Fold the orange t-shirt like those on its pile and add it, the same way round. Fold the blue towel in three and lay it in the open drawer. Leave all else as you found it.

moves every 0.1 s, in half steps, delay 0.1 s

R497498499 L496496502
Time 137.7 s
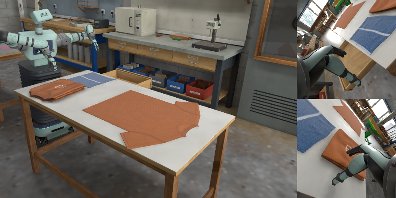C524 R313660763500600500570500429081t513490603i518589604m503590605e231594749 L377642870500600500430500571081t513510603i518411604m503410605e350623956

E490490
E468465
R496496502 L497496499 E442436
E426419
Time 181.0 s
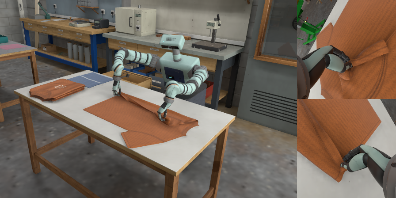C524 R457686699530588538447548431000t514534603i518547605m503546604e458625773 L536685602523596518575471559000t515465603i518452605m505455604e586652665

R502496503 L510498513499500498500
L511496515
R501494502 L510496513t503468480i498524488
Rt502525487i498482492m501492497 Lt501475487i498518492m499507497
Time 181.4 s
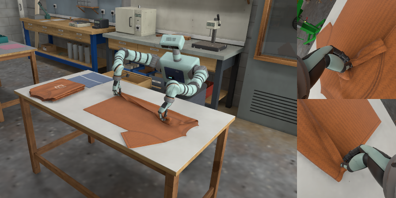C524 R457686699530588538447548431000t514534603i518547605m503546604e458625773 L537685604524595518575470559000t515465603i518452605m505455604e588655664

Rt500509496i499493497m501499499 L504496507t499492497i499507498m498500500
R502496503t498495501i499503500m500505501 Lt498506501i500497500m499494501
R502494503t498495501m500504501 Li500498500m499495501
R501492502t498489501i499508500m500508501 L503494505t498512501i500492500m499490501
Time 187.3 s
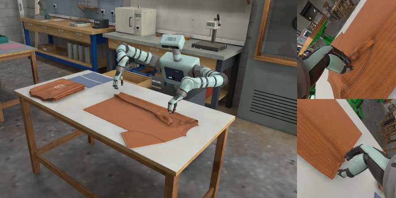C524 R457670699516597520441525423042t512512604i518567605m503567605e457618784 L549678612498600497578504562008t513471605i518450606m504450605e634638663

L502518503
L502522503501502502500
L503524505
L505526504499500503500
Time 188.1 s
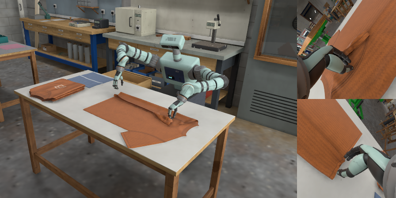C524 R457670699516597520441525423042t512512604i518567605m503567605e457618784 L550687613496600497579505562008t513471605i518450606m504450605e636642663

L486496492
L480496489
L477496483
L473496481
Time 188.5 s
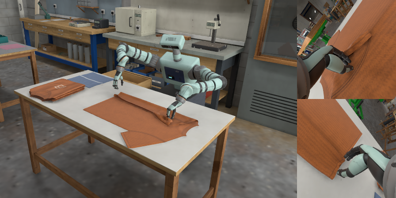C524 R457670699516597520441525423042t512512604i518567605m503567605e457618784 L547688611496600497579505562008t513471605i518450606m504450605e632643662

L472496479
L472496479
L473496481
L474496483
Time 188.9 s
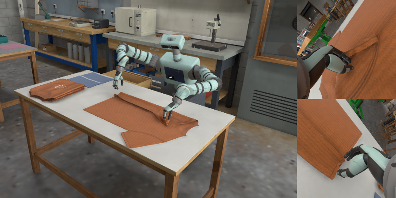C524 R457670699516597520441525423042t512512604i518567605m503567605e457617784 L541688605496600498579504562008t513471605i518450606m504450605e624645660

L477496483498500501500
L478496485
L477496483497500502500
L477494483496500505500
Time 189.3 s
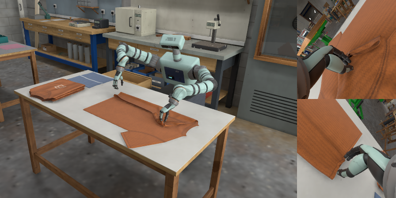C524 R457670699516597520441525423042t512512604i518567605m503567605e457617784 L535688601496600498579505561008t513471605i518451606m504450605e615647659

L475494484496500505500
L476496486496500505500
L481496488494500506500
L484494488494500506500
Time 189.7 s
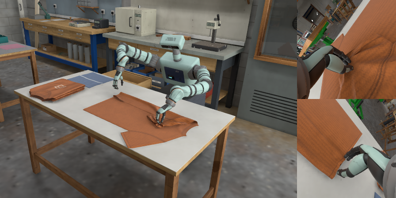C524 R457670699516597520441525423042t512512604i518567605m503567605e457617784 L529687597493600496579508561008t513471605i518451606m504450605e608648660

L486494492494500506500
L491490496494498506500
L493484499495498507500
L497474502493498508500
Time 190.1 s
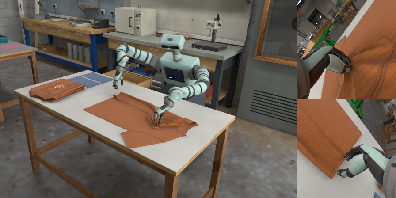C524 R457670699516597520441525423042t512512604i518567605m503567605e457617784 L526687594489599492578514561008t513471605i518451606m504450605e605649660

L499464503493496508500
L499458503493494508500
L500464504494494506500e503484501
L502472503496496505500
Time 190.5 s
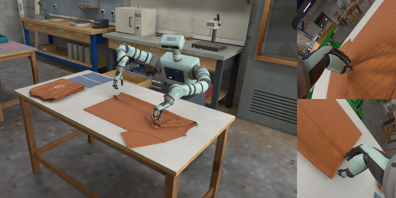C524 R457670699516597520441525423042t512512604i518567605m503567605e457617784 L525680594483598486575522562008t513471605i518451606m504450605e608647660

L499482503498498504500
hold
L502498503
hold
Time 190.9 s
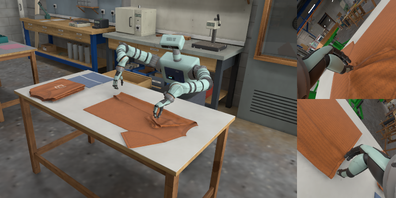C524 R457670699516597520441525423042t512512604i518567605m503567605e457618784 L524677593481597484573525563008t513471605i518451606m504450605e609645660

R503498501t501501500 Lt500501500i500499500m500499500
R510498494498500501500i500499500m500498500 L505496504502498499500
R518498483497500502500t500502500i500498500m500497500 L510496506502498496500t500502500i500498500m500498500
R532500468496500505500t500506500i500497500 L517496509504496495500
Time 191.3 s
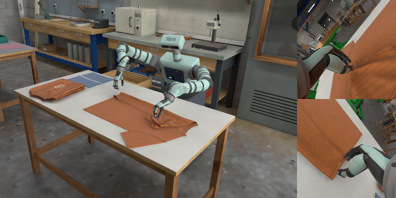C524 R458671698515597519441524423041t513513604i518566605m503566605e457618783 L525677594482597485573524564010t513472605i518450606m503450605e609645660

R548502454494500506500t500502500i500498500m500498500 L522498510506492494500t500502500i500498500m500498500
R559502441491500508500t500504500i500497500m500498500 L527498510508490493500i500498500
R567504432489500509500t501511498i500492499m500495499 L528498512509492492500t500502500i500498500m500498500
R572506429488500507500t500501500i500499500m500499500 L531498514508490491500i500498500m500498500
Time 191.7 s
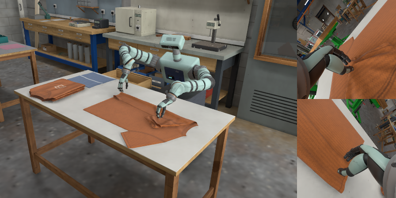C524 R469672686510598514440517422034t513517604i518563605m503563605e461617774 L530677595487599489570517569014t513474605i518448606m503448605e612643660

R575508425488500507500t500507499i500496500m500496500 L533498513508490491500t500502500i500498500
R573510426489500509500t499496501i500501501m500499500 L533498513510490490500t500502500i500498500m500498500
R571510430489500509500t500499501i500499501m500498500 L529500515511490491500i500498500
R563510437489500509500t500501500i500498500m500499500 L527500515509490492500t500502500i500498500m500498500
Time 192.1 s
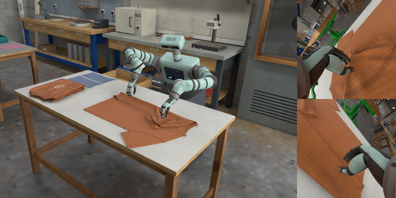C524 R485674669505600507439508421026t513521604i518560605m503560605e472619758 L537678598495600495565507575018t512476605i518445606m503445605e616641660

R553510447490500506500t500501500m500498500 L523500512507492492500
R538512462491500505500t500504499i500496499 L518500511504494495500t500502500i500498500m500498500
R526514476t500499500i500499500 L512502509502496496500
R516516488 L507508508
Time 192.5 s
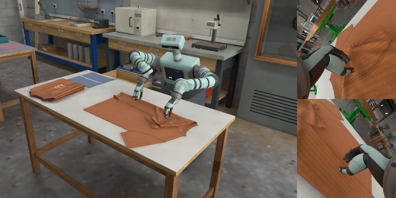C524 R495677658500600501439501421022t513523604i518557605m503558605e482622747 L542679600499600500561501579022t512478605i518443606m503443605e619640660

R507520496 L501512506
R503524501 L501518506
R503528501498500501500 L501522506
R503526501 L500522504
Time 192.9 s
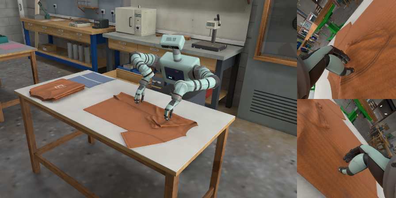C524 R497683656500600500439500421024t513521604i518557605m503558605e484625745 L543683601500600500561500579023t512478605i518443606m503443605e620641660

R502520503 L500518504
R500512504 L502512503
R499508503 L502506503
R499504503 L500504504
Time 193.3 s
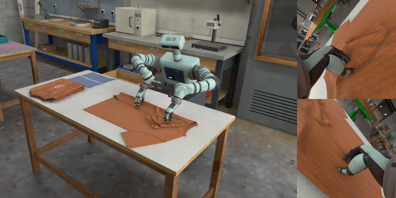C524 R497687656500600500439500421024t513521604i518557605m503558605e484628744 L543687601500600500561500579023t512479605i518443606m503443605e620643660

R499502503 L499502503
hold
hold
Ri500501500 Lt501501500
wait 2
L498498504m500499500
Li500500499
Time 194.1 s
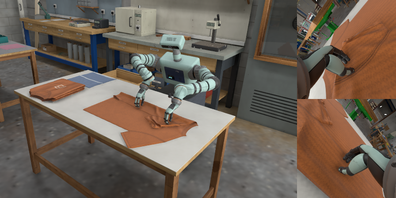C524 R497688656500600500439500421024t513521604i518557605m503558605e484628743 L543688601500600500561500579024t513479605i518443606m503443605e620643660

Rt500500501
hold
Lt501500499i500499500
Ri501501500
R500498504m500500501 L501498506
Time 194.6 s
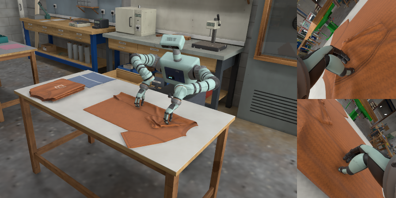C524 R497688656500600500439500421024t513521605i518557605m503558605e484628743 L543688601500600500561500579024t513479604i518442605m503442605e620643660

R501498506 L504498507t500501500i500498500
R505498509i500501501 L509496511t500495500i500502500m500502500
R508498509 L512496516t501489498i500507499m500504499
R509498511t500499500 L515498519t501482495i500512497m500507498e513494502
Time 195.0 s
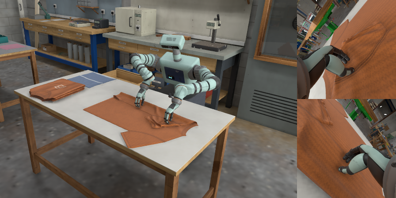C524 R498688656500600500439500421024t513522605i518558606m503558606e484628744 L544688602500600500561500579022t513477604i518442605m503443605e621643660

R510500513t500499499 L516498521t501487496i500509498
R510500513m500499499 L516496521t500496499i500503499
R510500513i500499499 L516496521t500504502i500498501m500501501
R510498513 L515496519t499506502m500500501
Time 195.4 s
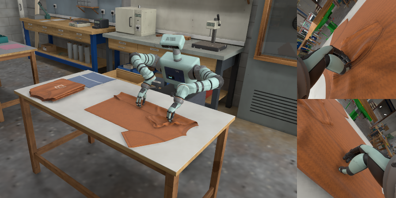C524 R500688658499600500439499421024t513522604i518559606m503558606e484627744 L547688606500600499561500579002t514464601i518451603m503448603e627641661

R509498511 L514496517t499506502i500498501
R508498509i499499500 L511496515t499505502i500498501
R504498507t500498501i499500500 L506496510t500504502m500500501
Rt500503500i500498500m500499500 Lt500503501i500498501
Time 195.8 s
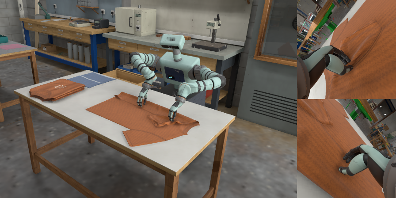C524 R501688660500600500439500421024t513521604i518558605m503557605e483626745 L550688609500600500561500579010t513471603i518448604m503448604e631640662

R500498504t501507499i500495499m500497499
Rt501509498i500494499m500496499
Rt501505499i500496499
Rt500501500i500499500m500499500
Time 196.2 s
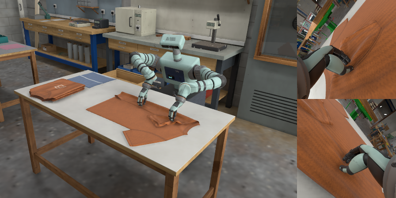C524 R501688660500600500439500421014t513527603i518554605m503555604e483626745 L550688609500600500561500579012t513472604i518447605m503448605e631640662

Rt500498501 Lt500501501
hold
Rt500498501
R498498504
hold
R499498503m500499501 Li500501500m500501500
Rt499499500
R499494503i500501500 L502496503i500500501
